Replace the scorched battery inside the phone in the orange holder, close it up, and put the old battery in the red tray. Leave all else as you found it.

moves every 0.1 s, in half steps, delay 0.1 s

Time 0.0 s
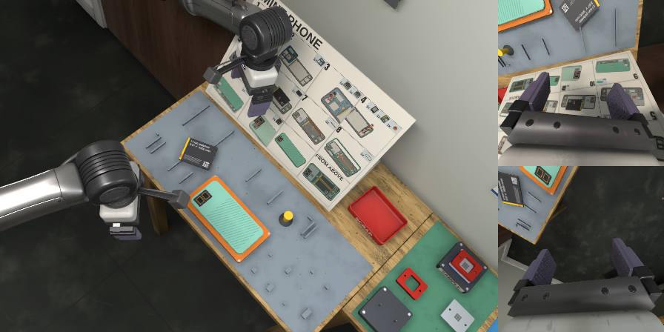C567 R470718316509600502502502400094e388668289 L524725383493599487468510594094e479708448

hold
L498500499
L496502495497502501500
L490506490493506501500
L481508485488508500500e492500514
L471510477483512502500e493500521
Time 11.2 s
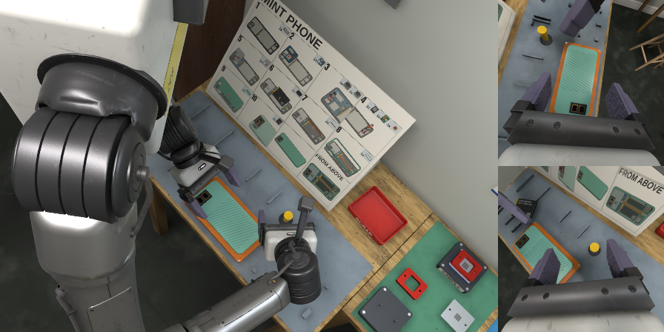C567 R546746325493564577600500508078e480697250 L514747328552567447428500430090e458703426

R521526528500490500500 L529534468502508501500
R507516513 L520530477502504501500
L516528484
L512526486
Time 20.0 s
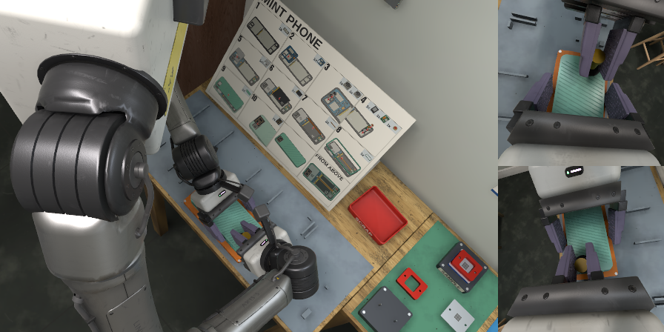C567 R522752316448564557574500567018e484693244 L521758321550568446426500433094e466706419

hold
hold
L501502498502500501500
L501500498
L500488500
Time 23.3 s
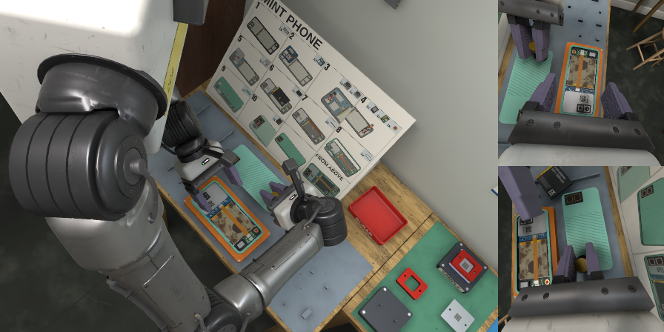C567 R539756339451568554574500567018e501699264 L513746333551564443426499433067e457701433

R496516500 L500500500502500501460
R492516498
R493516501
R496514503496500503500
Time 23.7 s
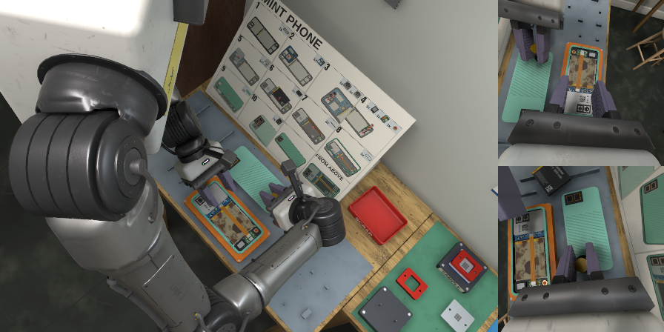C567 R538757339451568554574499567018e501699265 L513746332551565443426500433031e457701433

R498512504491500509500
R500510504483500518500
R502510505479500522500e524502531
R502510505479500522500e525502534
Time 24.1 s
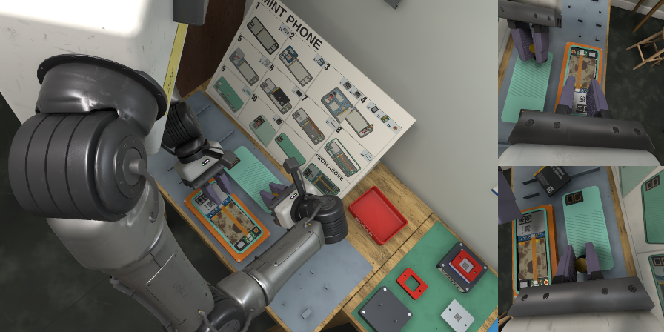C567 R539757339445568549573511567018e505699268 L513746332551565443426500433023e457701433

R500510504480500521500e524498531
R498512504480500519500
R495512502489502512500
R494512499
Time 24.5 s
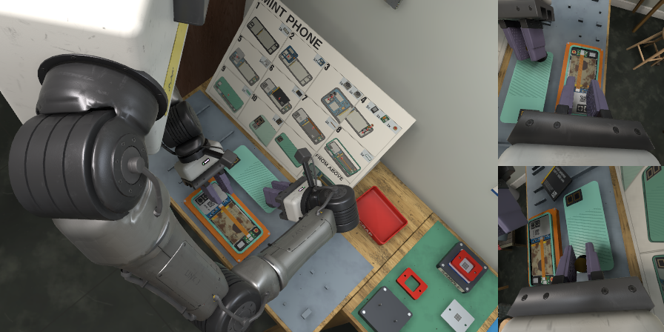C567 R540756340435565540570531564018e510698273 L513746333551565443426500433023e457701433

R496504500
R500494500
R500482500
R501474498
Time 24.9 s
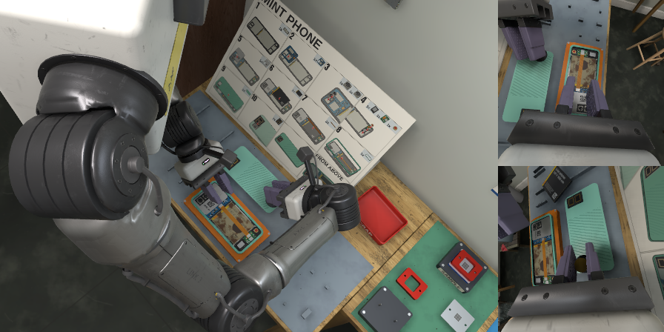C567 R540755340435565540570531564018e510698273 L512746333551565443426500433023e457701433

R491474491
R477476483501498498500
R460484469505498496500
R446490457507500495500
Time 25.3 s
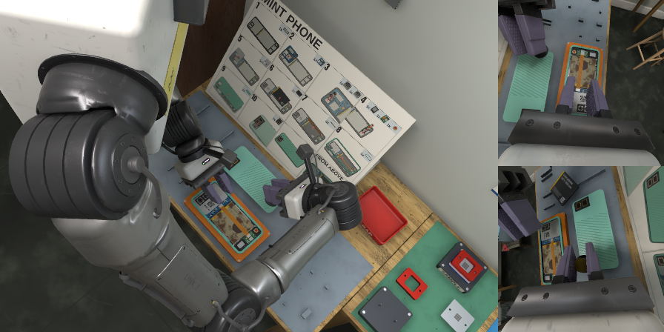C567 R537750338436566540570530564018e506697265 L513746333551565443426500433023e457701433

R435496448507500495500
R431500446507500492500
R437502452507500492500
R446502457506500494500
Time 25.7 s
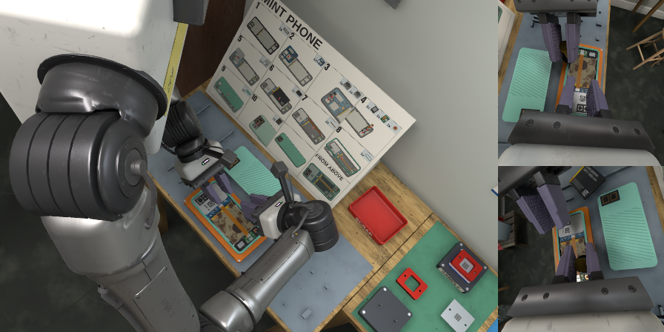C567 R523749326440567543572522566018e492696251 L512746333551565443426500433023e457701433

R462504470505500496500
R477508480
R489506492
hold
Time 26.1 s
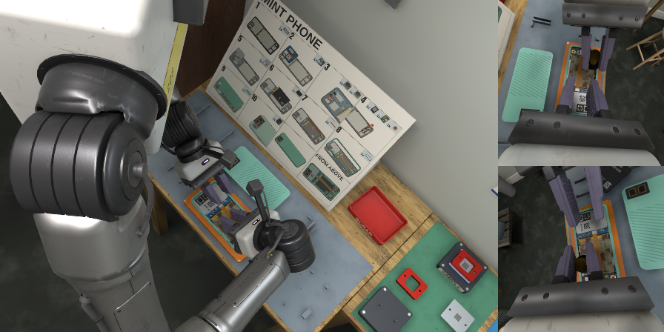C567 R515750320442568545573519566018e486694245 L512746333551565443426500433023e457701433

hold
R500512500e495506509 L506518494
R500522500 L508534489502500501500
R499522502 L511540488504500502500
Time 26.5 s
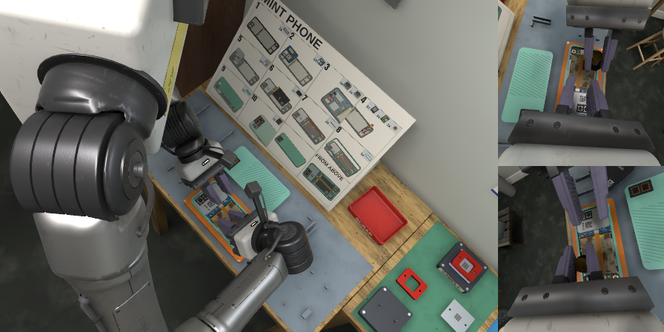C567 R515752320441567545573519566018e485695247 L513749331551565444426500433023e458702431

R500518500 L510542490504500502500
R496516500 L506536494
R491516500499500502500 L501526498502500501500
R489516499 L499514502
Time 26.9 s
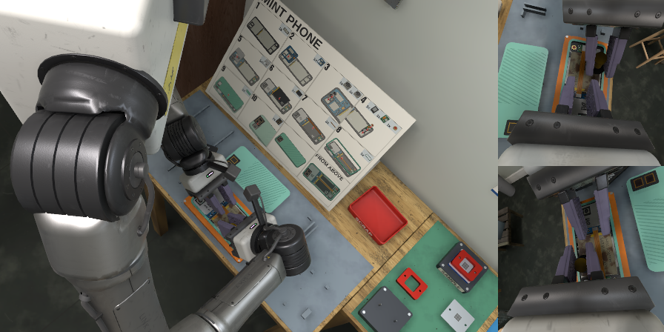C567 R515754320442567545573518566018e485695248 L515756330550566445426500433023e460703427

hold
L497502501
hold
R490514501496500503500 L497498501500500500496
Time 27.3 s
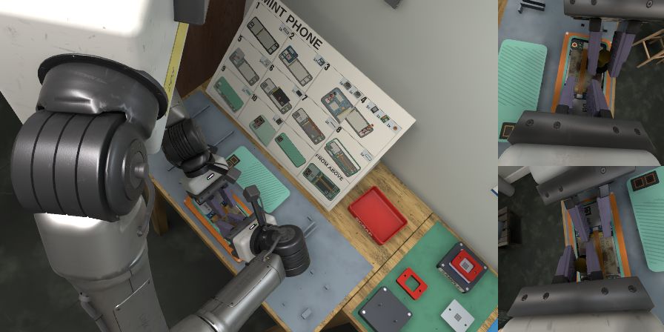C567 R515755320442567545573518566018e485695248 L515758330550567445426500433023e460703427

hold
L497500501
L497500501500500500496
L497500501500500500496
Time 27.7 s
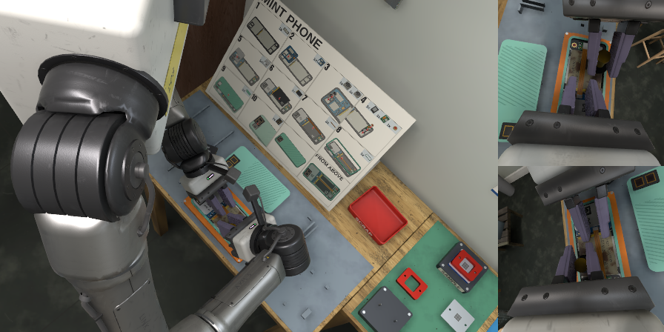C567 R515755320442568545573519566018e485695248 L515758330550567445426500433017e460704427

L499500502499500502496
L499500502499500502496
L499500502500500500497
L496500503500500500497
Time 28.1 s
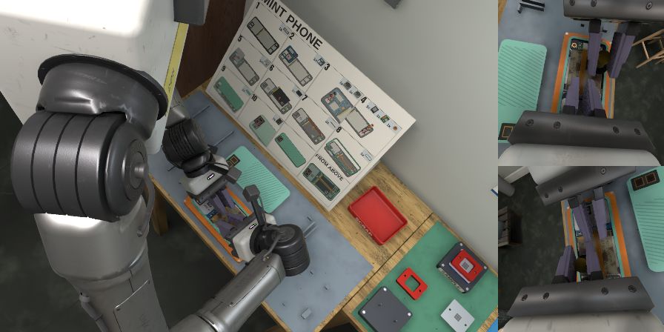C567 R515755320442568545573519566018e485695248 L515757330550566445426500433010e460704427

hold
L496500503502500501497
hold
hold
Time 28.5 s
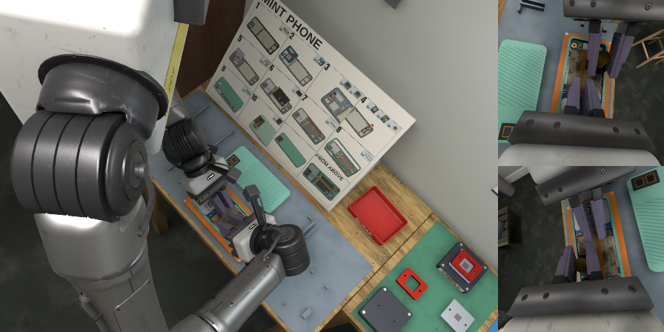C567 R515755320442568545573519566018e485695248 L515757329550567445426500433008e460704427

L496498503500500500500
L496496503
L496494503
L496492503
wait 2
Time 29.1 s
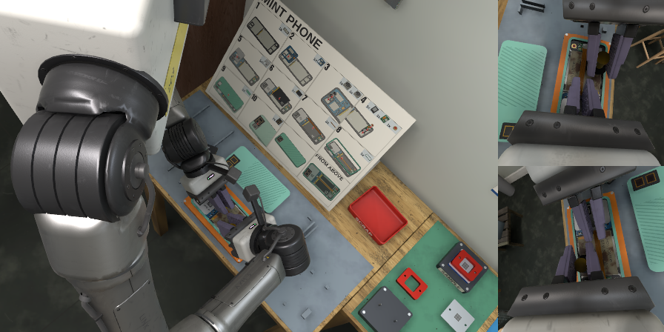C567 R515755320442568545573519566018e485695248 L515756330550567445426500433008e460703428

hold
R497508501499500502500 L508494511
R502500501500500500500 L520490522
R504492500504500497500 L531482535
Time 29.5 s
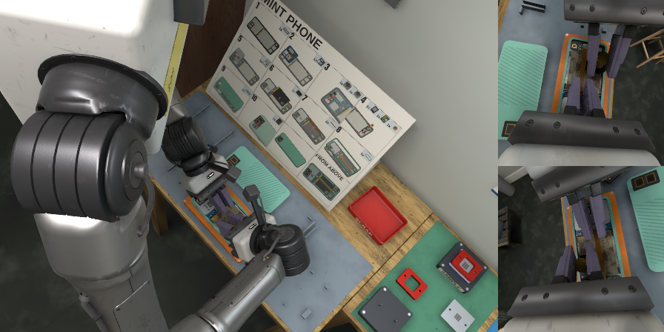C567 R515755320441567545573519566018e485695247 L516755331550567445426500433008e462704430

R507484499506500494500 L539476542500498500500
R510488499510500490500 L553484554500496500500
R510496499515500485500 L560498561
R509498500513500484500 L550518550500498500500
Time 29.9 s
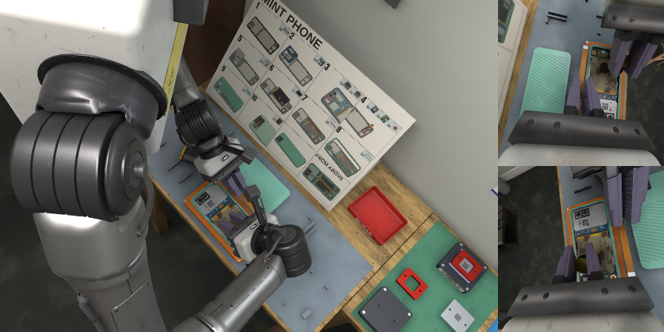C567 R516752320445568549573511567018e484694245 L526752342551567446427500431008e470703440

R507498499508500489500 L531532531
R502500496505500496500 L512534511
L502526501
L500514500
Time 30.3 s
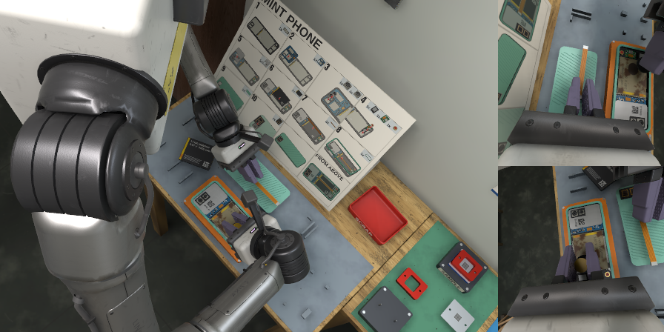C567 R518752320450568553574502567018e483694244 L532758347551567446428500431008e473703442

hold
hold
L500500500500500500540
L498500499500500500540
L498500499500500500540
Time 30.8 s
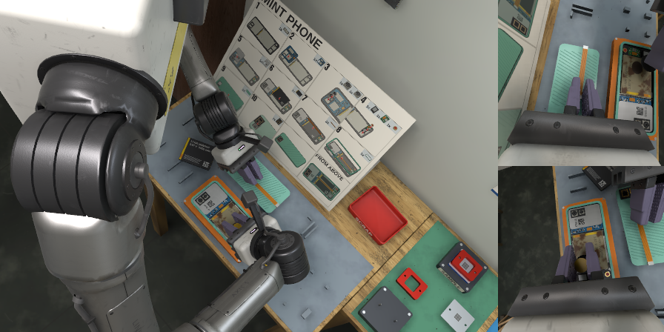C567 R518752320450568553574502567018e483694244 L532759347551567446428500431008e473703442

L500500500500500500540
L500500500500500500540
L500500500500500500540
L500502500500500500540
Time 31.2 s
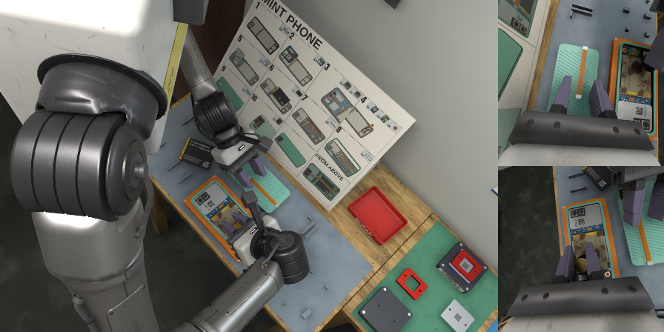C567 R518752320450568553574502567018e483694244 L531759347551567446428500431042e473703442

L500502500500500500540
L500500500500500500533
hold
hold
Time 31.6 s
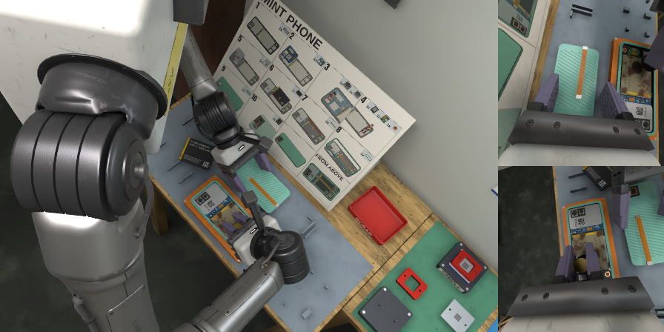C567 R518752320450568553574502567018e483694244 L531759347551567446428500431078e473703442

hold
hold
R498502499
R498504499
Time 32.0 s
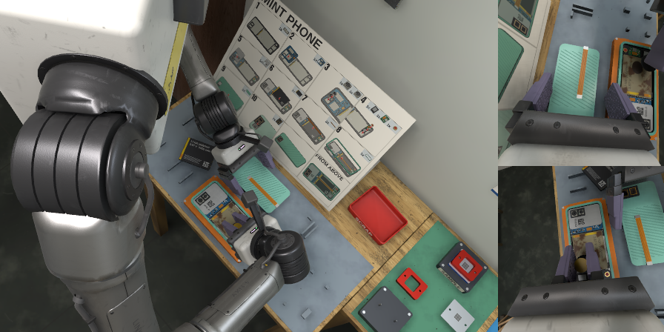C567 R518752320450568553574502567018e483694244 L532759348551567446428500431088e473703442

R498506499
R498504499 L498498499
R498504499 L498486499
R498504499 L495470497
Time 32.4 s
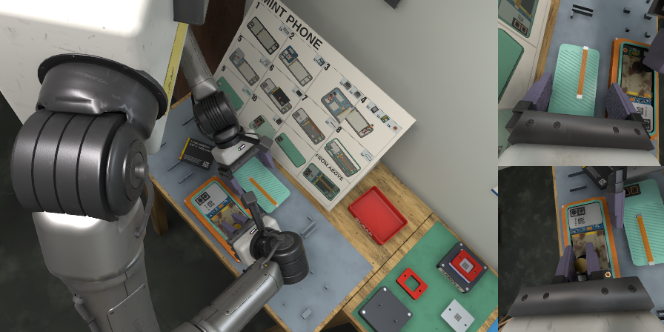C567 R517753320450568553574502567018e483694245 L532758347551567446428500431088e473703442

R498510499 L481456489
R500514500 L466452475502502501500
R496514500 L448470453
R494514499498500499500 L438494439
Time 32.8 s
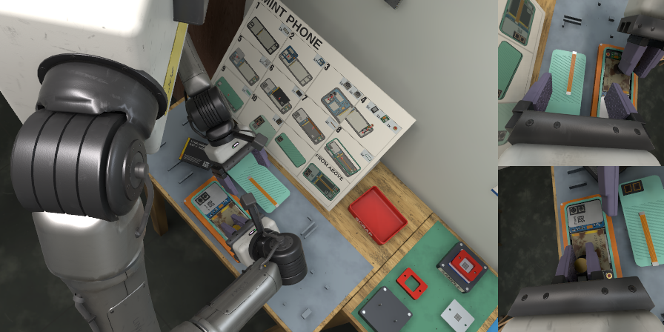C567 R517755320450568553574502567018e483694245 L525749342551567446427500432088e468702440

R492514498 L437512431502502501500
L449518435
L478526449
L501532469499502502500
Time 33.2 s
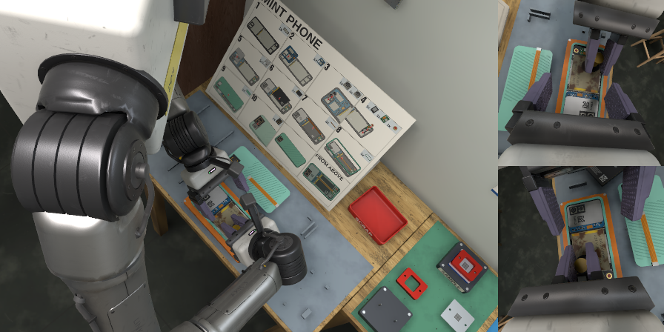C567 R517755320450569553574502567018e483694245 L515753328550568446426500432088e461704427

L512528486
L505522496
hold
L497504501
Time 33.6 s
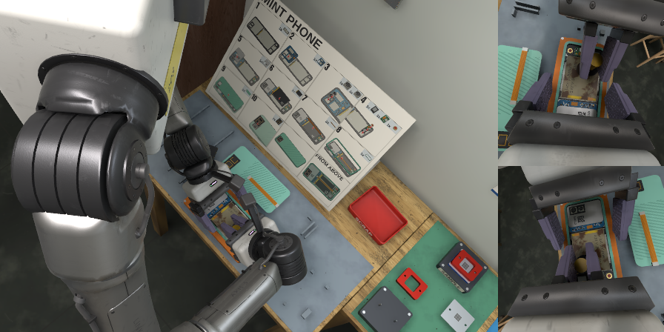C567 R517755320450569553574502567018e483694245 L516758326549568446426500433088e463705424

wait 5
L497500501
hold
hold
L497500501500500500484
hold
hold
hold
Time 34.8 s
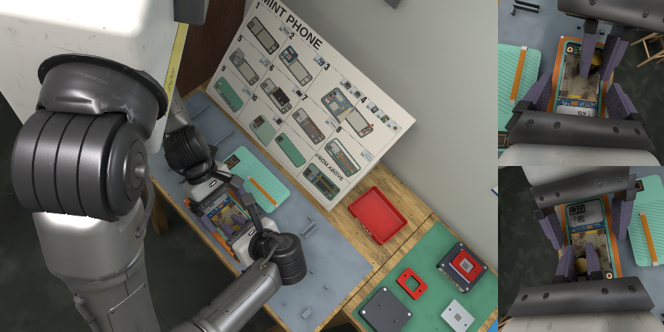C567 R517755320450569553574502567018e482694245 L516758326549568446426500433080e463705424

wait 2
R494512499 L499502502502500501494
R496510500 L498508504
R496508500 L497514505504500502500
R497506501500500500500 L496520507
R498502499 L495524509
R500500500 L495524509505500503500
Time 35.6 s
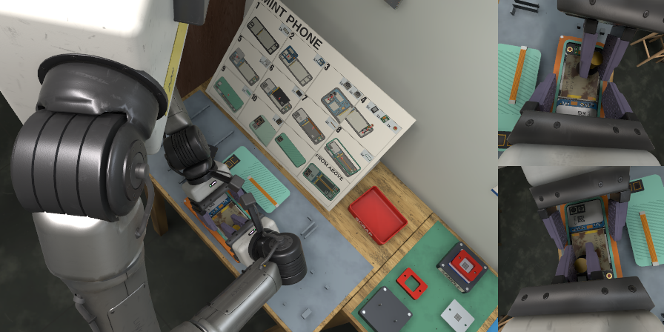C567 R517755320450569553574502567018e483694245 L516758326549568446426500433077e463705424

R502498501
hold
R502496501
hold
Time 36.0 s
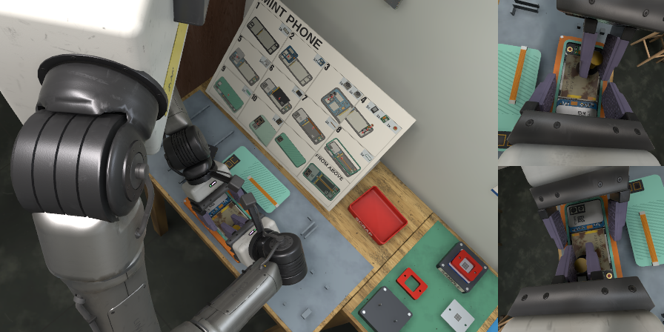C567 R517755320450569553574502567018e483694245 L516758326549568446426500433077e463705424

R502496501
R502498501
R502496501
hold
R502496501
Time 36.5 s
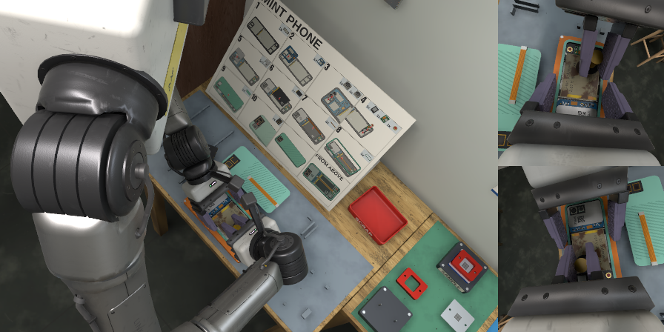C567 R518754320450569553574502568018e483694245 L516758326549568446426500433077e463705424

hold
R502496501
hold
R499496502
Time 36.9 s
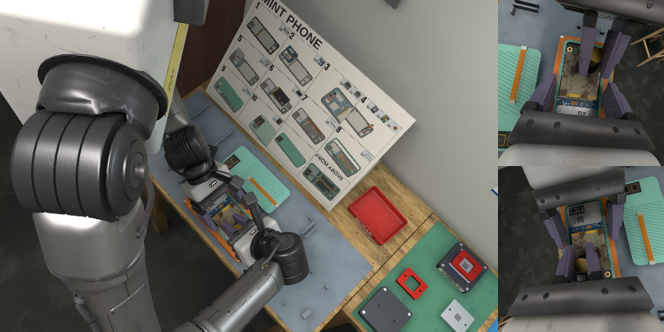C567 R518754320450569553574502567018e483694245 L516758326549568446426500433077e463705424

hold
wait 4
R496500503
hold
hold
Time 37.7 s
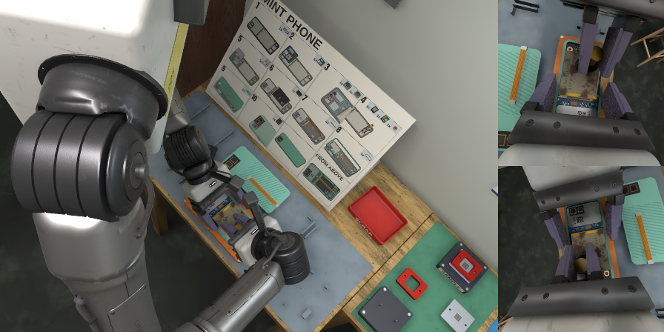C567 R518753320450569553574502567018e483694245 L516758326549568446426500433077e463705424

hold
L499500502500500500500
hold
R498500504
hold
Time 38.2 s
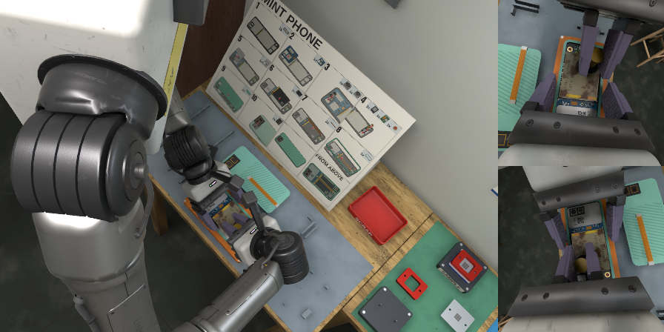C567 R518753320450569553574502567018e483694245 L516758326549568446426500433077e463705424

hold
L497500501500500500518
hold
hold
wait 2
